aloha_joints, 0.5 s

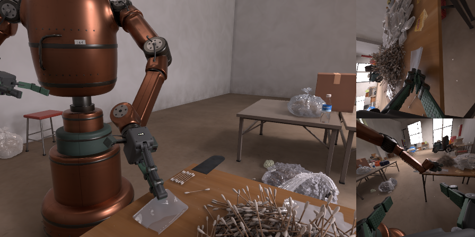R joints -4 45 -22 116 -77 42 -80, 393 -73 819, 27 91 -32, 96 -26 8, 138. L joints 56 35 -94 51 -2 -43 -147, 827 345 628, 78 32 -54, -50 -20 -84, 1. Torso joints 342. Camera 1345 299 940, -96 17 -23, 17 99 1
[0.983, 0.607, -1.648, 0.897, -0.028, -0.757, -2.566, 0.01, -0.071, 0.792, -0.392, 2.029, -1.348, 0.736, -1.391, 1.00, 0.342]

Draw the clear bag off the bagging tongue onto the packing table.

[0.988, 0.610, -1.648, 0.899, -0.019, -0.755, -2.575, 0.12, -0.071, 0.792, -0.392, 2.029, -1.348, 0.736, -1.391, 1.00, 0.342]
